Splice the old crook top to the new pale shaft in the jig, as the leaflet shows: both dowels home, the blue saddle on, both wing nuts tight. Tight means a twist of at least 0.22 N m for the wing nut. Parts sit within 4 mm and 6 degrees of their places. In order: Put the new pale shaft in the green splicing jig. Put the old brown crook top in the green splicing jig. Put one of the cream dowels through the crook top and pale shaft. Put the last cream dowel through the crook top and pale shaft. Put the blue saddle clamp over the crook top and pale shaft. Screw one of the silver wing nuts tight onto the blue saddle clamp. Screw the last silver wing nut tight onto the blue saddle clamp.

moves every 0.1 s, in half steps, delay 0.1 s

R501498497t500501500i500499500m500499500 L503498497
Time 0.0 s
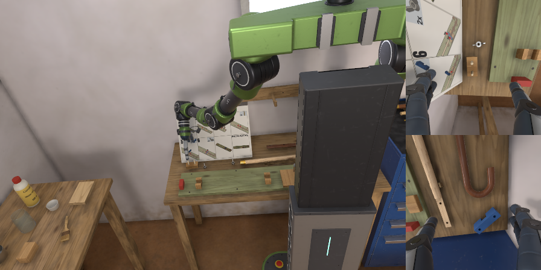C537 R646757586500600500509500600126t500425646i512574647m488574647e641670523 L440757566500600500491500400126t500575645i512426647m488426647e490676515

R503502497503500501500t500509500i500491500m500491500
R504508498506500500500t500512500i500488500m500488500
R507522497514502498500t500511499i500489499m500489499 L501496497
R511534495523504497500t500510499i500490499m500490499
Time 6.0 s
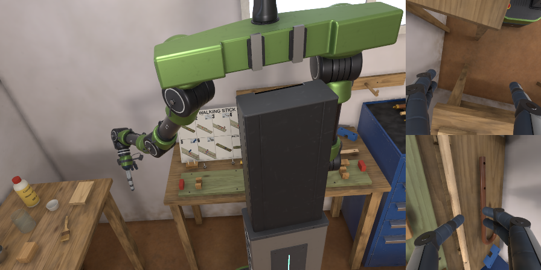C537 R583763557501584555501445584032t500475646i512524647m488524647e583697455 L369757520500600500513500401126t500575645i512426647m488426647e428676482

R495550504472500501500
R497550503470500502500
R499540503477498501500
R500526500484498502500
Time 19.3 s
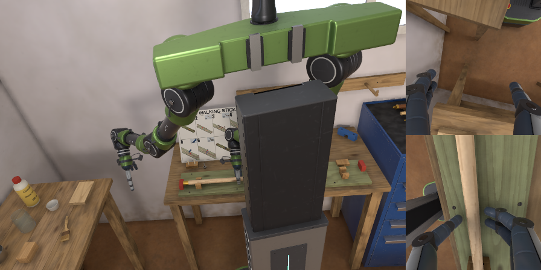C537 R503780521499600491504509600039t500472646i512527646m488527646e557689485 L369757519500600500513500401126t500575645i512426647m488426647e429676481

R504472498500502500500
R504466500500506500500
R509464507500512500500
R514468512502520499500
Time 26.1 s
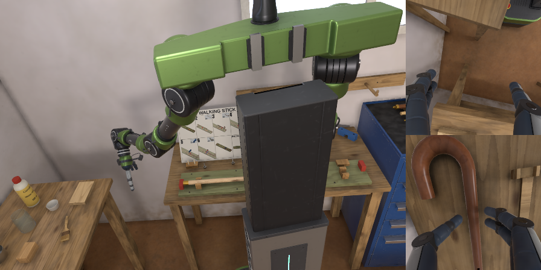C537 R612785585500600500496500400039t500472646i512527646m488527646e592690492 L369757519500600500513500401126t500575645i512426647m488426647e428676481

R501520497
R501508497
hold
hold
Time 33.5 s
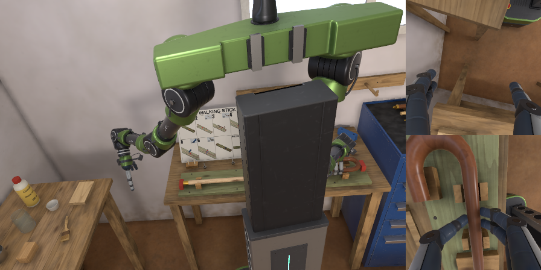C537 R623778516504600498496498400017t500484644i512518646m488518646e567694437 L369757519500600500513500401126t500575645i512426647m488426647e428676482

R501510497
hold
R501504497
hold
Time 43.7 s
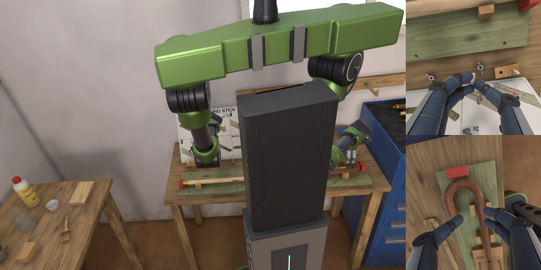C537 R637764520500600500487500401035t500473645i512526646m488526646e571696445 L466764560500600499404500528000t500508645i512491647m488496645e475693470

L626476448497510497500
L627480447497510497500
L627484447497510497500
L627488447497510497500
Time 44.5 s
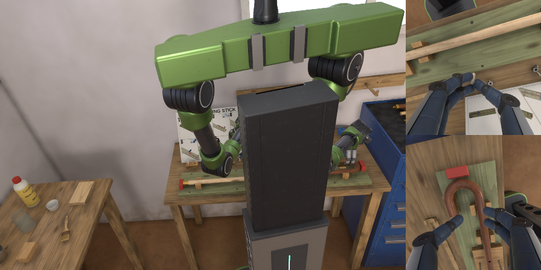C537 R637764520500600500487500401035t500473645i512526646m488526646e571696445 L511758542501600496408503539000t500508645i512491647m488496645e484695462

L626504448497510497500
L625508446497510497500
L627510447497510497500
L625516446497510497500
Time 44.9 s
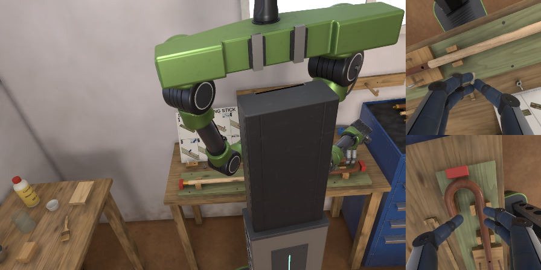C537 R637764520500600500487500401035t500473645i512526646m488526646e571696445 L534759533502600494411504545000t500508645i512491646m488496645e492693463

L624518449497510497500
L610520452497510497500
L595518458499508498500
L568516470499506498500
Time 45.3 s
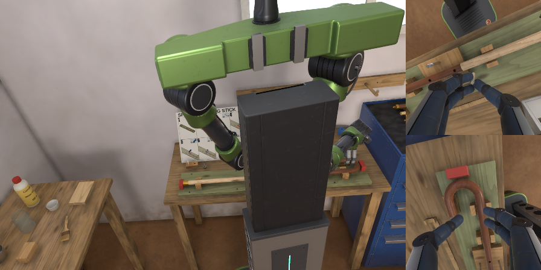C537 R637764520500600500487500401035t500473645i512526646m488526646e571696445 L556762524502600493414506551000t500508645i512491646m488496645e503689466

L544510480499504498500
L521504489i500505498
hold
hold
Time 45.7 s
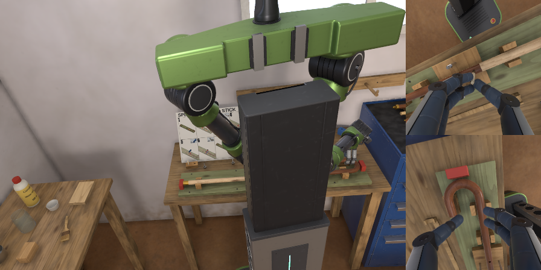C537 R637764520499600500487500401035t500473645i512526646m488526646e571696445 L566765520502600492416506553000t500508645i512491646m488496645e510686467

hold
hold
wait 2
L497502499
L495504498502500499500
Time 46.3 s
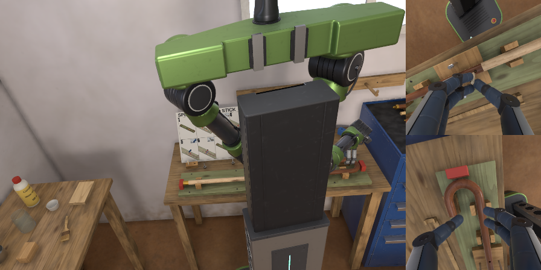C537 R637764520499600500487500401035t500473645i512526646m488526646e571696445 L566765520503600492416507553000t500508645i512491646m488496645e510686467

L495506498504500500500
L495508498506500500500
L495510498506500500500
L495510498
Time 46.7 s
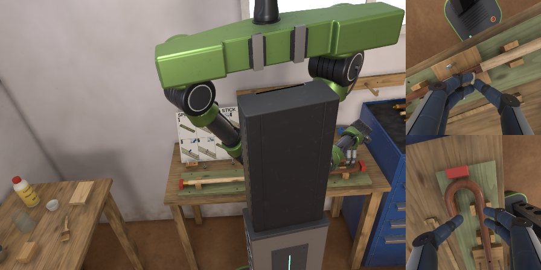C537 R637764520500600500487500401035t500473645i512526646m488526646e571696445 L565766520503600494416505554000t500508645i512491646m488496645e510686467

L497510497
L497508499
L497508499
L497508499
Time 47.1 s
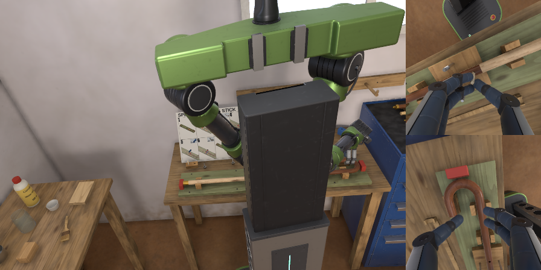C537 R637764520499600500487500401035t500473645i512526646m488526646e571696445 L565768520503600495416505554000t500508645i512491646m488496645e510686466

L499508498
L499504498
L499502498
hold
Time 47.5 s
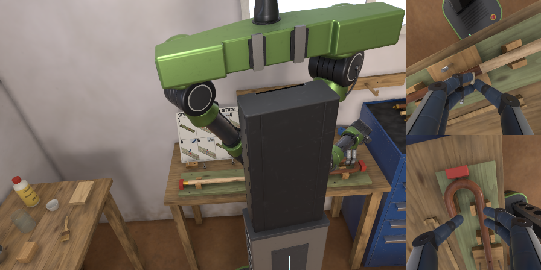C537 R637764520499600500487500401035t500473645i512526646m488526646e571696445 L565769520503600495416505554000t500508645i512491646m488496645e510686467

hold
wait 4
R502498488500496500500 L499500498
R509496479500490500500 L499504498
R515496463502482499500 L498508496
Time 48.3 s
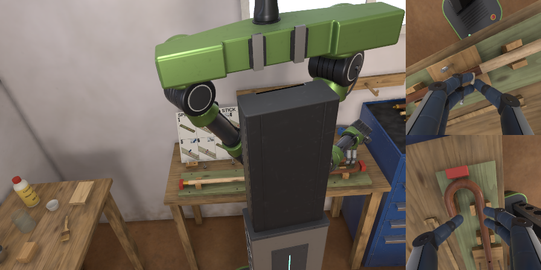C537 R637764520499600500487500401035t500473645i512526646m488526646e571696445 L565770520503600495416505554000t500508645i512491646m488496645e510686467

R522496454502476499500 L497514497
R520500455500478500500 L497516497
R518500464500482500500 L497518499t500498500i500504499
R509500479 L499514498t500499500i500501500
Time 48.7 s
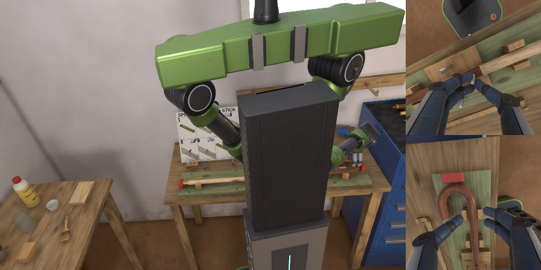C537 R641764513500600500499500400035t500473645i512526646m488526646e570696447 L565772520503600495416505554000t500508645i512491646m488496645e511686467

L499510498t500501500i500499500m500499500
Lt500502499i500498499m500497500
R498500496 Lt500504499i500497499m500496500
L498494496t500504500i500496500m500495500
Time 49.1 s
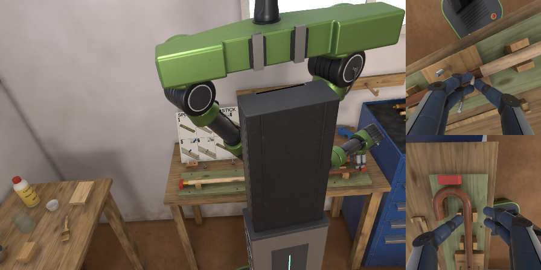C537 R642764511499600500504500400035t500473645i512526646m488526646e570696448 L565774520503600495416505554000t500509645i512490647m488495645e512685468

L497488499t500507501i500494501m500491501
R499498498 L493476499m500492501
L484464504t500504500i500497500m500494501
L463456511500502500500t500502500
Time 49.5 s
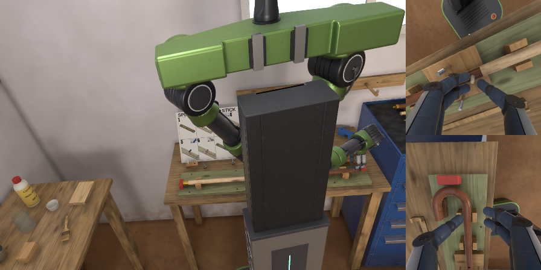C537 R642764510499600500504500400035t500473645i512526646m488526646e570696448 L565772520503600495416505554013t500516646i512485647m488486646e511686467

L441452520502504499500
L413458530502508499500m500499500
L392466536501508502500
L379474542501510502500
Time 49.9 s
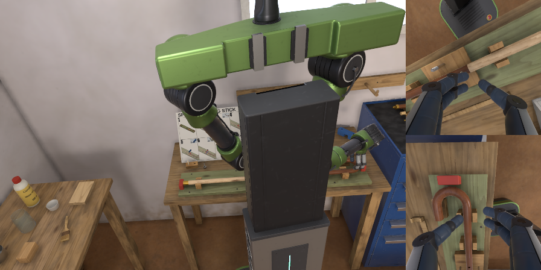C537 R642764510499600500504500400035t500473645i512526646m488526646e570696448 L556765523503600496417505555017t500518645i512483646m488484646e502690464

L376478545501510502500
L374482546503510501500
L372484547503510501500
L371488545503510503500
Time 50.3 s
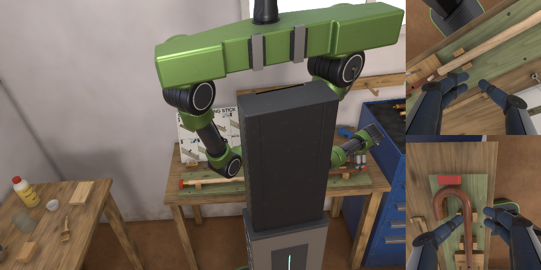C537 R642764510499600500504500400035t500473645i512526646m488526646e570696448 L535761531503600496420505560017t500518645i512483646m488483646e489694460

L371492545503510503500
L371496545503510501500
L371498545503510501500
L372502547503510501500
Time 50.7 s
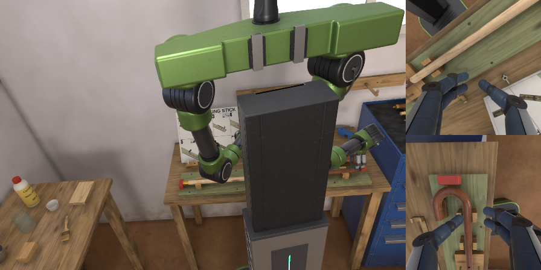C537 R642764510499600500504500400035t500473645i512526646m488526646e570696448 L512759540502600497424504565017t500518646i512483646m488483646e481696455

L372504547503510503500
L372508547503510503500
L372510547503510503500
L372514547503510501500
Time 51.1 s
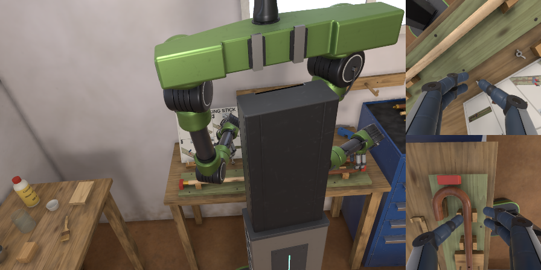C537 R642764510500600500504500400035t500473645i512526646m488526646e570696448 L489760548501600497429503570017t500518646i512483646m488483646e477697455

L374516546503510501500
L375520548503510501500
L375524548503510503500
L377526547503510501500
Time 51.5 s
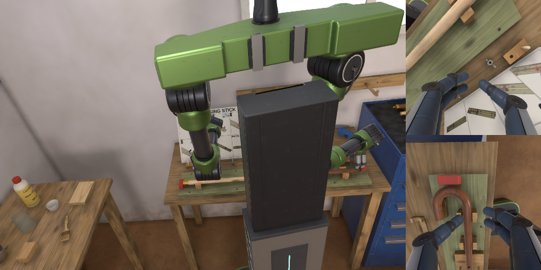C537 R642764510500600500504500400035t500473645i512526646m488526646e570696448 L467763556501600498433502574017t500518646i512483646m488483646e474696459

L378530544503508501500
L389528540503508501500
L404526534503506501500
L428520526503506501500
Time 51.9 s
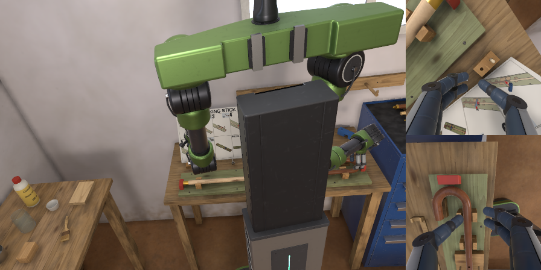C537 R642764510500600500504500400035t500473645i512526646m488526646e570696448 L445768564501600499437501578017t500518646i512483646m488483646e469694468

L453514517503504501500
L477506507
hold
L499500498
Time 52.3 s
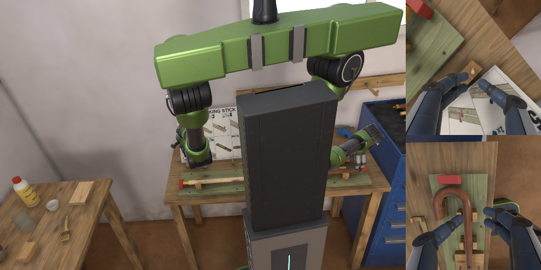C537 R642764510500600500504500400035t500473645i512526646m488526646e570696448 L435771568500600500440500580017t500518646i512483646m488483646e465692473

hold
hold
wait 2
L501506497
L501516497
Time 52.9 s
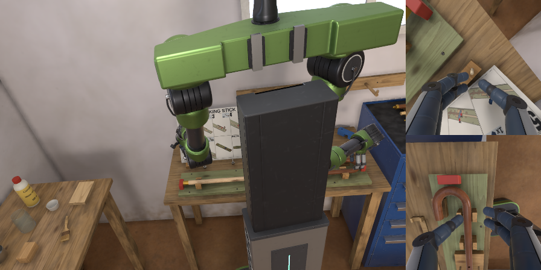C537 R642764510500600500504500400035t500473645i512526646m488526646e570696448 L435771568500600500440500580017t500518646i512483646m488483646e465692474

L503530497
L503540497
L501540497
L501534497
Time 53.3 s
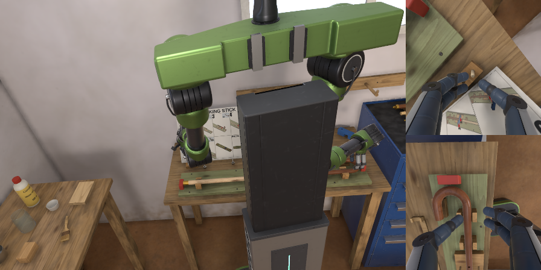C537 R642764510500600500504500400035t500473645i512526646m488526646e570696448 L435776568500600500440500580017t500518646i512483646m488483646e465691475

L499522498
hold
L499502498
hold
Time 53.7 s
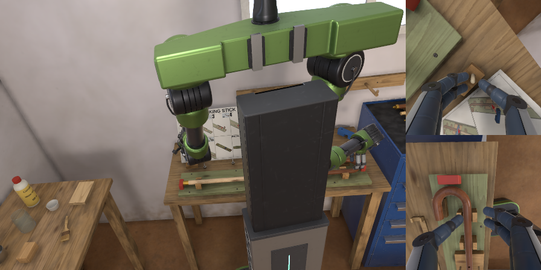C537 R642764510500600500504500400035t500473645i512526646m488526646e570696448 L435781568500600500440500580017t500518646i512483646m488483646e464690477

Lt500496500i500504500m500504500
Lt500495500i500505500
Lt500495500i500505500m500504500
Lt500495500i500505500m500505500
Lt500495500i500505500
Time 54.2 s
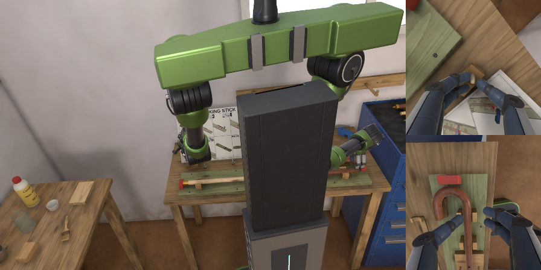C537 R642764510500600500504500400035t500473645i512526646m488526646e570696448 L435781568500600500440500580009t500513646i512488647m488487646e464690477

Lt500495500i500505500m500505500
Lt500497500i500502500m500505500
Lt500500499i500500499m500505500
Lt500497499i500503499m500500499
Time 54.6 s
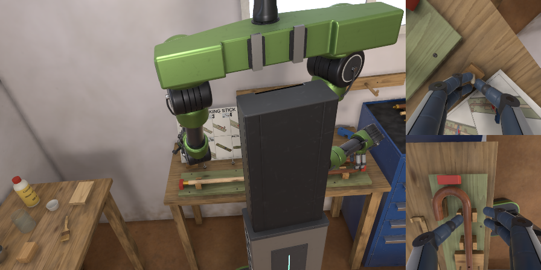C537 R642764510500600500504500400035t500473645i512526646m488526646e570696448 L435781568500600500440500580001t500509646i512490647m488492647e464690477

Lt500495498i500505498m500501499
Lm500500499
hold
Li500506498
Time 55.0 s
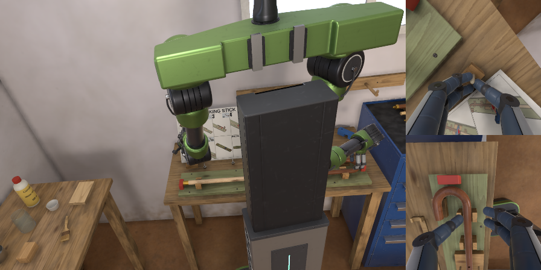C537 R642764510500600500504500400035t500473645i512526646m488526646e570696448 L435781568500600500440500580000t500508645i512490647m488494646e464690477

Lt500497499
Li500505498
L499496498
L499490498
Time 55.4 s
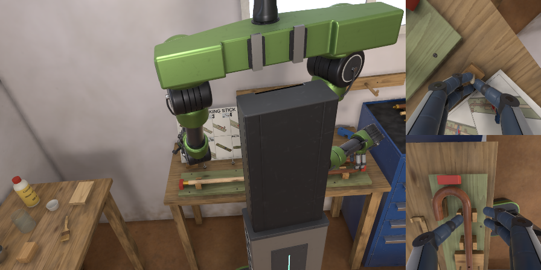C537 R642764510500600500504500400035t500473645i512526646m488526646e570696448 L435781568500600500440500580000t500508645i512490647m488494645e464690477

L501482497
L501472497
L501466497
L499462498
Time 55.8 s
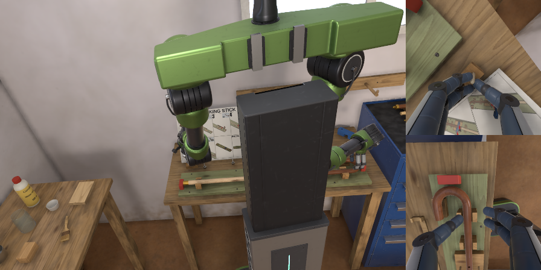C537 R642764510500600500504500400035t500473645i512526646m488526646e570696448 L435778568500600500440500580000t500508645i512491647m488494645e465691476

L499466498
L499474498
L499486498
hold
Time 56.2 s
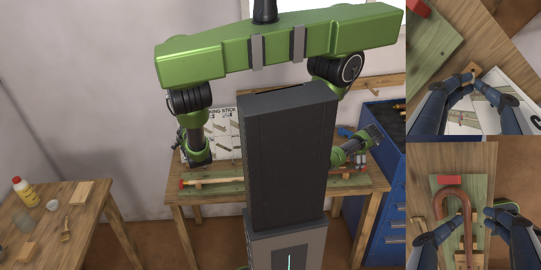C537 R642764510500600500504500400035t500473645i512526646m488526646e570696448 L435773568500600500440500580000t500508645i512491647m488494645e465692473

hold
hold
L501498497
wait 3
L511494495
L522490491
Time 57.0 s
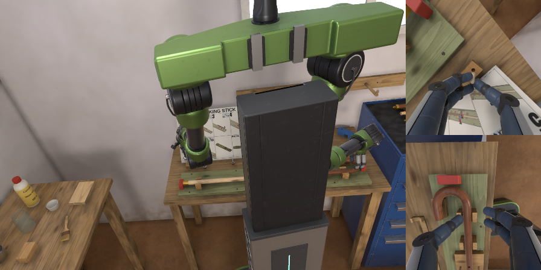C537 R642764510500600500504500400035t500473645i512526646m488526646e570696448 L435772568500600500440500580000t500508645i512491647m488494645e465692473

L547484483500504500500
L568476476500506500500
L592472466500510500500
L608468462499510498500
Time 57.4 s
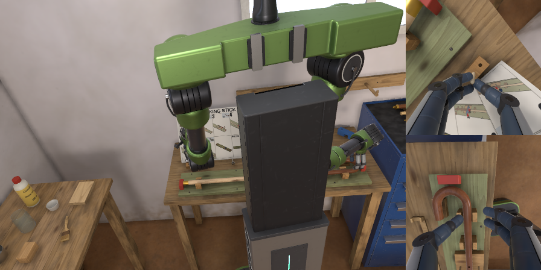C537 R642764510500600500504500400035t500473645i512526646m488526646e570696448 L442770566500600500441500581000t500508645i512491647m488494645e468693469

L617468458497512499500
L619470457497512499500
L620474456497512499500
L620476456499512498500
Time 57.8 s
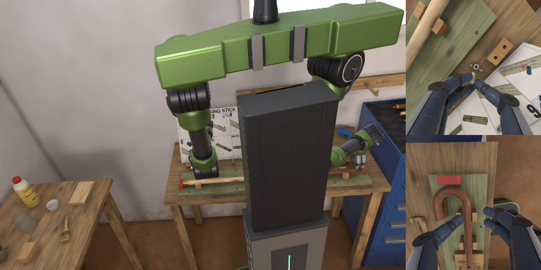C537 R642764510500600500504500400035t500473645i512526646m488526646e570696448 L462764559500600499447500585000t500508645i512491647m488494645e473696459

L622478456499512498500
L622480456499512498500
L622484456497512499500
L621486458497514499500
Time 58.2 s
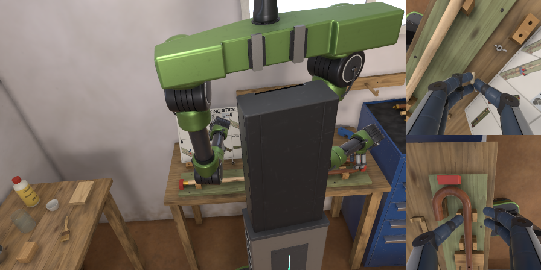C537 R642764510500600500504500400035t500473645i512526646m488526646e570696448 L484760552500600499453501588000t500508645i512491647m488494645e475697452

L623488457497514497500
L622490456497514497500
L622492456497512499500
L622496456499512498500
